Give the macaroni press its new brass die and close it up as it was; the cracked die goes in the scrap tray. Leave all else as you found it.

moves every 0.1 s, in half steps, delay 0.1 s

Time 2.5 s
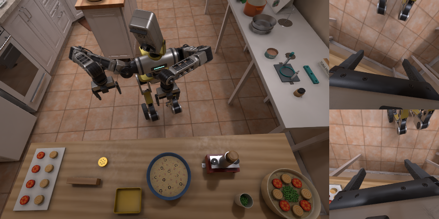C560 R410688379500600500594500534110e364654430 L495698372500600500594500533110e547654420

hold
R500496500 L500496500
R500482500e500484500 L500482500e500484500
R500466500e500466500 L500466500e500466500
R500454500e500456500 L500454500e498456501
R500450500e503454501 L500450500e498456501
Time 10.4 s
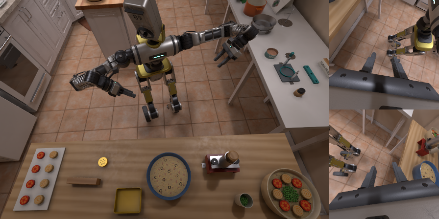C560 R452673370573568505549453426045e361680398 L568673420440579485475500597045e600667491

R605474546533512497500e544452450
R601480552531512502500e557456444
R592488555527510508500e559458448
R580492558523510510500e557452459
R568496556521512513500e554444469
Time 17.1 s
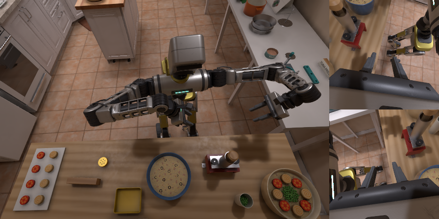C560 R523672329562579503505500400045e419646324 L597672333438578497495500600045e642667395

hold
hold
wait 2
B502500500
B511500500
B523500500
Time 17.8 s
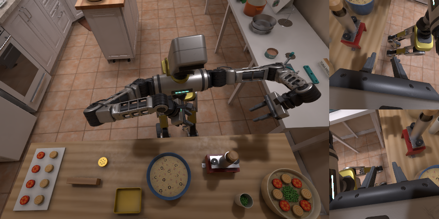C560 R523672329562579503505500400045e419646324 L597672333438578497495500600045e642667395

B529500500
B523500500
hold
hold
hold
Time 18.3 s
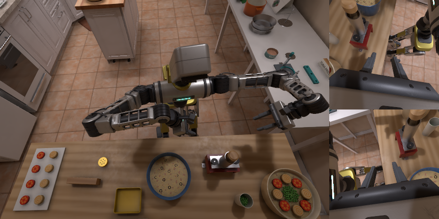C560 R525673318562579503505500400045e421646314 L598673321438578497495500600045e643667384

hold
hold
hold
R510508487500512502500 L494506483500510498500
R522518471499528504500 L489514462500520498500
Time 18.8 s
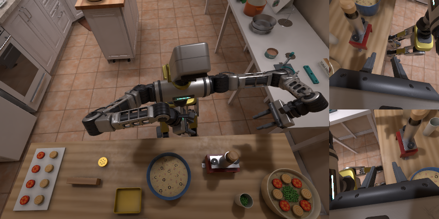C560 R525672319562579503505500400045e421646314 L598672323438578497495500600045e643667385

R533528456501540504500 L483524435501534496500
R540534449501550506500 L480532416499544494500
R543538444501556506500 L476536403497550493500
R543538444503556507500 L476538402497552493500
R543538444503556505500 L476538400497554493500e426474368
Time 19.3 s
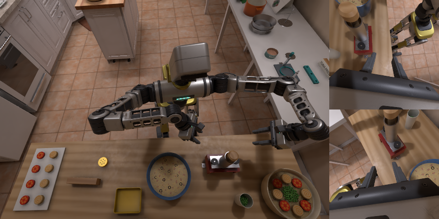C560 R534680307554582481466500406045e432637313 L593679304444581517529500596045e638658362

R541540443503552505500e583468498 L476538402495552493500e411482374
R538540449501540504500e578482495 L471540419495546493500
R537538457502528502500 L468544445497538495500
R533536464502516500500 L467544477496524497500
R528530472500508500500 L471538506496510497500
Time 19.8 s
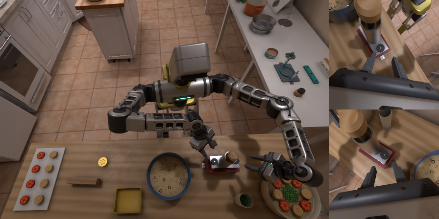C560 R545691293538585463431500428045e453632310 L586690282460584537568500573045e617655332

R516518484 L484522512498504500500
L495506505
L498500500
hold
hold
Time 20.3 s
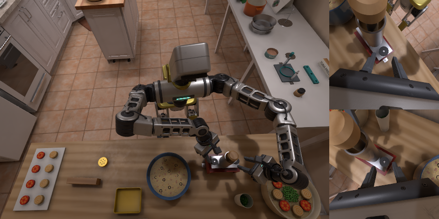C560 R549696289537585462428500430045e458634309 L581695282463585538572500569045e617657332

hold
R505512493500500500494 L493512505500498498494
R510524487 L486524510
R512528486 L486530512
R510526487 L488526510
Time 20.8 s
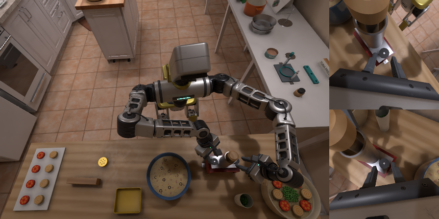C560 R550699287537585462428500430039e459635308 L580699284463585538571500570039e619658332

R507518491 L491518509
R505512493 L493512505
R503506496
R500502498500500500483 L498502500500500500483
R500500500
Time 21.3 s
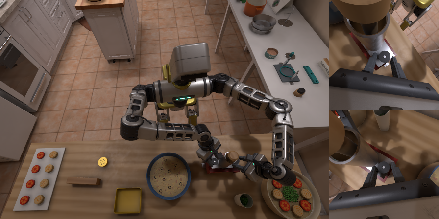C560 R552702285537585462428500430037e461638306 L578703285463585538571500570039e620660333

hold
L500500500
R500500500500496500500 L500500500500496500500
R500500498500470500500 L498500502500470500500
R502500498500440500500 L498500502500440500500
R503500496500424500500 L496500501500424500500e551498564
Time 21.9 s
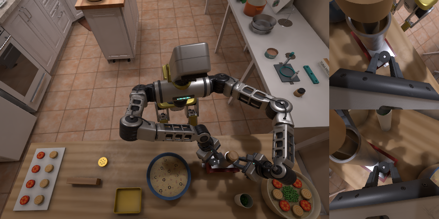C560 R552702285540585466435500424030e459639305 L578703285460585534564499576030e622660335

R502500498500420500500e464590467 L496500501500420500500
R503500496500416500500e481606467 L496500501500418502500
R503502496500414498500 L496500499500416502500
R503502496501426496500 L496500499500426502500
R503502496501444496510 L496500499498444502510
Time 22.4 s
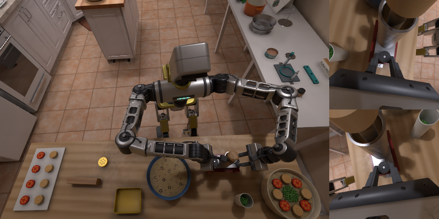C560 R552702286552586503506500400030e453661298 L578703286448585497494500600030e635660353

R503502496500466498509 L496500499498466502509
R500502500
R491498507500522500500 L509500493500522500500
R480500513500558500500 L520500485500558498500
R502500514500554500500 L498500486500554500500e474492446
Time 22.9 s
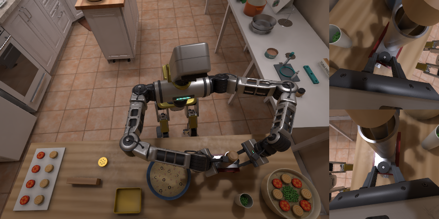C560 R551703286551585514526500403039e454664297 L578703285449585485473500596039e637661358

R539500508 L463500489500524500500
R549500495 L457500502498504500500
R526500477 L477500521
R486500474500500498500 L515500524
R451498487 L549498513
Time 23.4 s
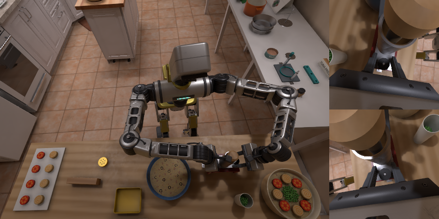C560 R556703284552585502502500400040e457660298 L573703286448585499498499600039e634659352

R450498499 L547498497
R473498516 L521500479
R513500522 L484500473
R549502513 L451500487
R549500495 L453500503e493488493
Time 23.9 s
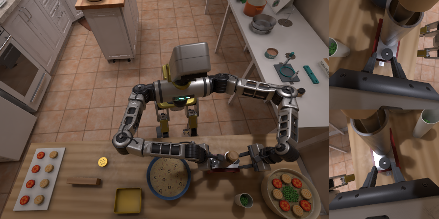C560 R551702287553585500501500400040e453660298 L578703285448585500498499600041e633660351

R526500477 L477500521
R484500471 L515500524
R451500487 L549498513
R450500499 L547498497
R473500516 L521498479
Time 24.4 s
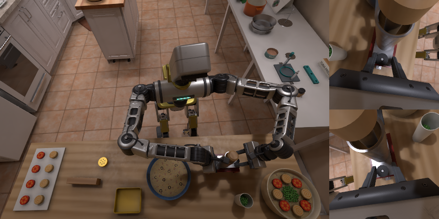C560 R552702284553585502503501400041e452662298 L578703287447585498497501600041e635660354

R513500522 L486500474
R549500513 L451502487
R549500495 L451500501
R524500477 L477500521
R484500473 L516500527e516500531
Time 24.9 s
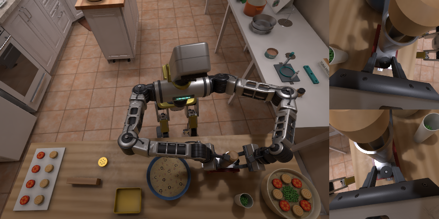C560 R556702286553585501502500400039e456661298 L573702285448585499498499600039e633660350

R451498487 L549500513e516502531
R450498499 L547500497
R473498516 L521500479
R513498522e512484502 L486500474
R549500513 L451500487
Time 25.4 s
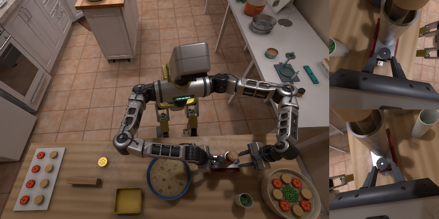C560 R549702286553585501502500400039e449662298 L580702285447585498497500600039e635660353

R549500495 L453500501
R524500477 L477500521
R484500473 L515500524
R451500487 L549498513
R457498492 L540498504
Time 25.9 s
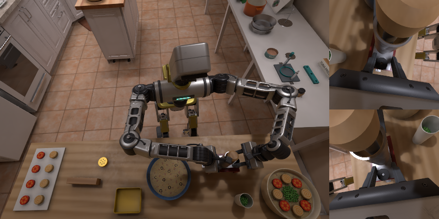C560 R555702284553585502503501400041e456661298 L574702287448585498497501600041e634660353

R488498502 L507498493
R505498505 L491498491
hold
L498500498
hold
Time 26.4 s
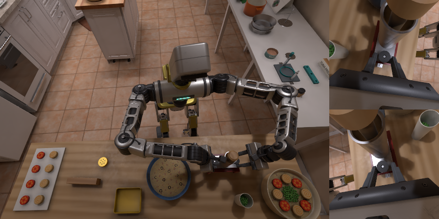C560 R551702285553585501502500400039e451661298 L578702286448585499497500600039e635660353

hold
R495500507 L507500493
R486502516 L516500486500502502500
R506502515 L494500487e492490489
R541500508 L459500490e486484482
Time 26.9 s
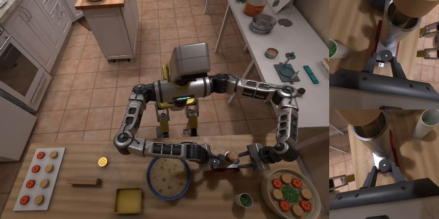C560 R550702287553585501502500400040e449661298 L579702285447585500498499600040e634661352

R547500495 L455500504e495494493
R526500477 L477500521
R486500474 L515500524
R451500487 L549498513
R448500498 L547498497
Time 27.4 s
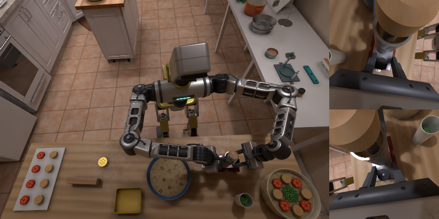C560 R555702284553585502503501400041e456661297 L574702287447585498498501600041e634660353

R473500518 L521498479
R515500524 L486498474
R549500513500500502500 L453500487
R549500495 L451500503
R526500477 L477500521e506492515
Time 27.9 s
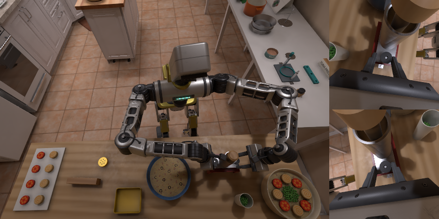C560 R553702287553585500501500400041e453660298 L576702285447585500499499600041e633660351

R486500474 L515500524
R451498487 L549500513
R449498501 L547500497
R473498518 L521500479
R513500522e510486501 L486500474
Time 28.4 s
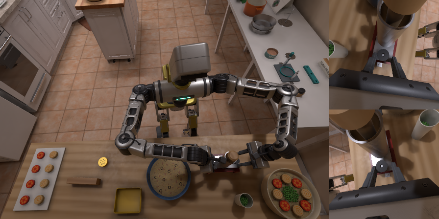C560 R550702285553585502502500400040e450662298 L580702287447585499498500600039e635660355

R549502511 L453500487
R549502495 L451500503
R524502477 L477500521
R486500474 L515500524
R451498487 L549498513
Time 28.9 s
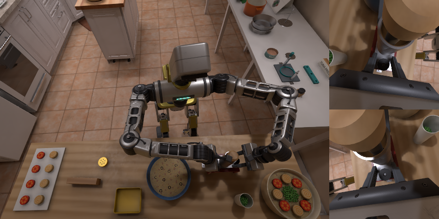C560 R556702285552585501502500400040e457660298 L573702286447585499498500600039e634659352

R449498501 L547500497
R473498518 L521500479
R515498522 L486500474e484488473
R549500511 L451500487e483484475
R549500495 L451498503
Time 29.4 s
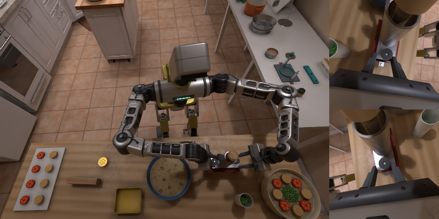C560 R550702287553585501502500400040e450660298 L579702285447585500499499600041e634660352

R526500477 L477498521
R486500474 L517500525
R451498487 L549500513
R447498500 L547500497
R473498518 L522500477
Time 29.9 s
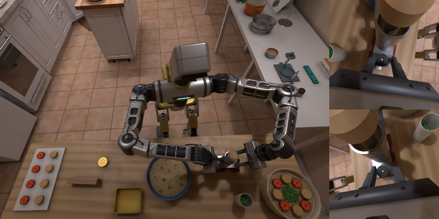C560 R552702284553585502503501400041e453661298 L577701287447585498498501600041e635660354

R515500524 L484500473
R549500513 L451502487
R549500495 L455502504
R524502477 L479500521e506494515
R484500473 L516500527e515496533
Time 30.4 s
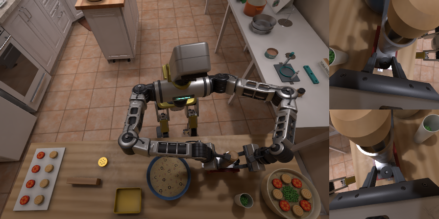C560 R556701286552585501502500400039e456660298 L573701285447585500499499600039e633659350

R449498487 L549500513e516508529
R449500501 L547502495e507510509
R477500519 L520502477e492500485
R517502525 L484502473
R549502513e545488498 L451500487
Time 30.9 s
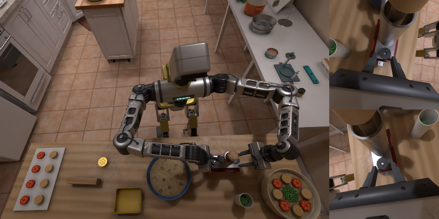C560 R549701286553585501502500400039e449661298 L580701285447585499498500600039e635660353

R547502495 L453500503
R524502477 L479500521
R484500473 L516500527
R451498487 L549500513
R456500494 L538502501
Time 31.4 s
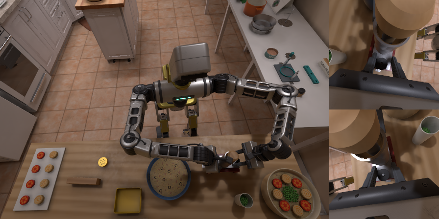C560 R555701284552585502503501400041e456661298 L574701287447585498498501600041e634659353

R490498503 L505500493
R509500507 L489502490
hold
hold
hold
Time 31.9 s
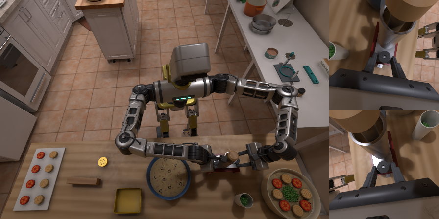C560 R551702285553585501502500400039e452661298 L578701286447585499498500600039e635660353

R500498500500500500483 L500500498500500500483
hold
R500500498 L500500500
hold
R500498498 L500498500
R500494498 L500492500
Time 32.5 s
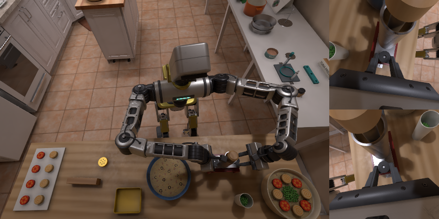C560 R551701285553585501502500400031e452660298 L578701286447585499498500600031e634660353

R500490498 L500490500
L500494500
hold
hold
R500486498 L500488500
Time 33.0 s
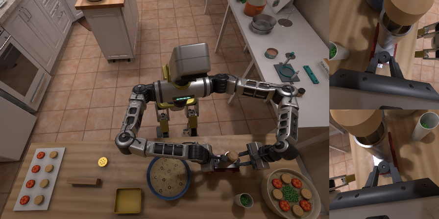C560 R551700285552585502502500400031e452660298 L578700286447585499498500600031e634660353

R500474500 L502476500
R497472506498504500500 L503472507500496500500
R493478517500510500500 L505478519500488500500
R484490538500524498500 L514490540500474500500e524500556
R475504561500538498500 L525504562500462500500
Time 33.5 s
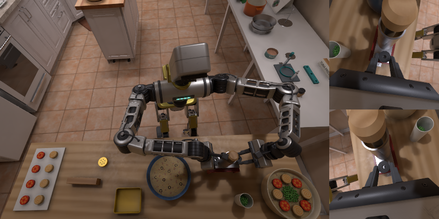C560 R551695287553585499499500400031e451656299 L578695288447585497494500600031e635658355

R466512578500548500500 L531514579500452500500
R464522584502552500500 L532524584500448500500
R470542568502544500500 L524542568502458500500
R479562547502530500500 L517562547502472500500
R488578525502516500500e519510493 L511576524502484500500
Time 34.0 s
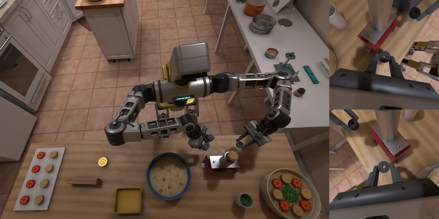C560 R543700306549584477459499409031e445645304 L586700307453585475454501589031e644669383

R497582510e520526487 L505580509
R500578502500502500500e519536483 L502578502
R500570500e518538484 L500570500
R500550500 L500550500
R500530500 L500530500
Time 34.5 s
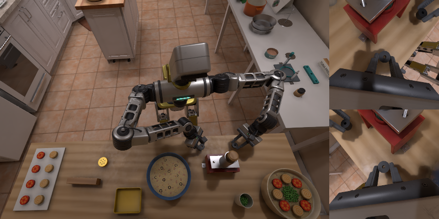C560 R541721309547585474452500412031e450652300 L587721310454585473448500586031e644675390

R498520500 L500518500
R500516500 L500516500
R500508500
R500502500500500500517 L500502500500500500517
hold
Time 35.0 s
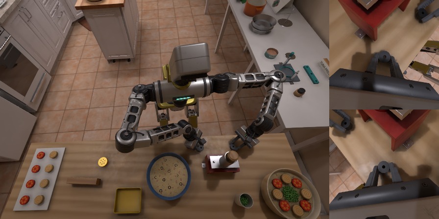C560 R541726309547584474452500412031e451656299 L587726310454585473448500586031e644675390

hold
hold
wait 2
R498486500 L504472503
R496470501 L508444503
R493456503 L504424499498500502500
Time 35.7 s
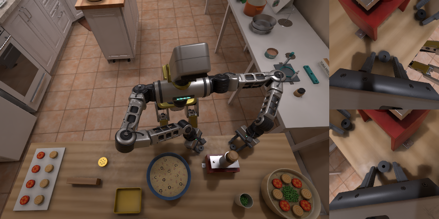C560 R541725309547585474452500412048e451656299 L587724310455585473448500586048e644675390

R493448503 L495416489495500507530
R494444499e484462516 L473416462487500520500
R495444491e483464518 L453420437481500534500
R497444479 L442434425479500535500
R499444467502500502522 L442448429479500531500e495474451
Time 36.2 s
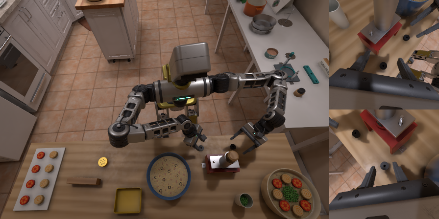C560 R539711309547584474452500412048e446647303 L583702303443575465448500585078e644672386

R500446456 L448466444484500524500e494472457
R502450448502500502500 L455482459492498515500e495482463
R501454450501502504500 L460496468495498507500e493486463
R502462456 L460500472
R503472466502500502500 L461502474
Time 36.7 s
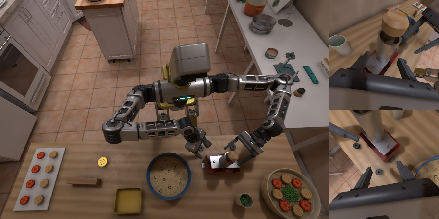C560 R539697297545586475452500412070e443643305 L569694288431558457448500585078e642666375

R501482476 L465504479
R500492488 L480502487
L494500497500500500460
L500500500500500500460
L500500500500500500472
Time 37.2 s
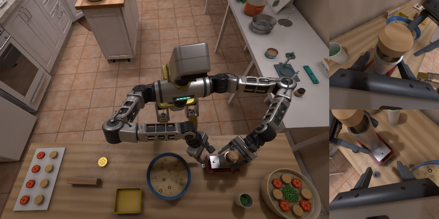C560 R540693291544587476452500412070e443643305 L562694284431558457448500585063e640663367

R500500500
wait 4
L500484500
L502466500
L502450498
L506450501
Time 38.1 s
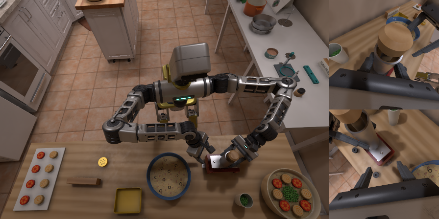C560 R540693291544587476452500412070e443643305 L562692284431558457448500585051e640662367

L524460503
L547472509
L573482513
L590490517
L601494517
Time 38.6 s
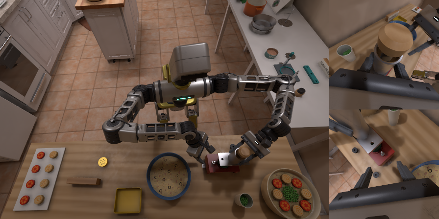C560 R540693291544587476452500412070e443643305 L572683285431558457448500585051e642664372

L597494516
L579496513
L555496510
L529496506
hold
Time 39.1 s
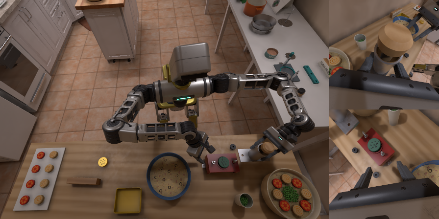C560 R540693291544587476452500412070e443643305 L594682289431558457448500585051e643669382

L500498500
L498498500500500502500
hold
hold
R523502495500500500497
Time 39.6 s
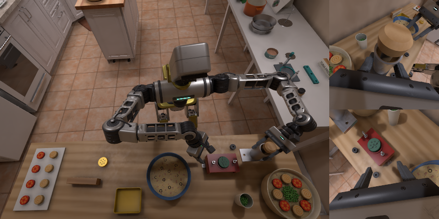C560 R540693291544587476452500412070e443643305 L596682289430558457448500585051e644669382

R550506487500500500497
R576510481
R590514477
R586516478
R571520482
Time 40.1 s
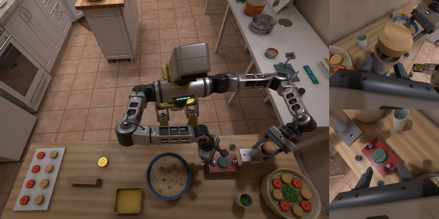C560 R555695288544587476452500412067e459645303 L595682289430558457448500585051e644669382

R546524489
R523528495
R508528497
R502530498
R500532500
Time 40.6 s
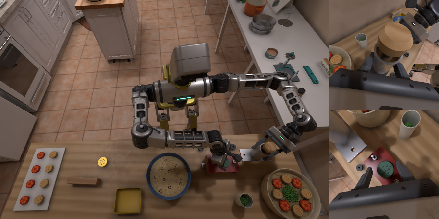C560 R566702285544587476452500412067e470649302 L595682289430558457448500585051e644669382

R500530502
R500518502
hold
hold
R498498500500500500477
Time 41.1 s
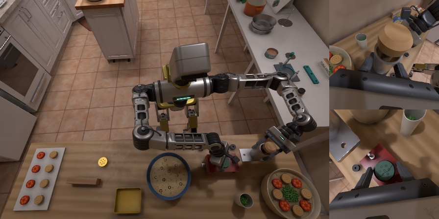C560 R566708285544587476452500412067e470652301 L595682289430558457448500585051e644669382

hold
hold
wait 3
R500488500
R500474500
R500452502e497474510
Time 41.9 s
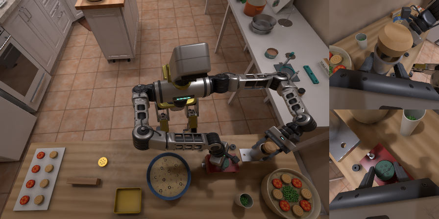C560 R566707285544587476452500412053e470652301 L596682289430558457448500585051e644669382

R494440501
R467444491498502500500
R434460480498504500500
R409478473500506498500
R393492468500506500500
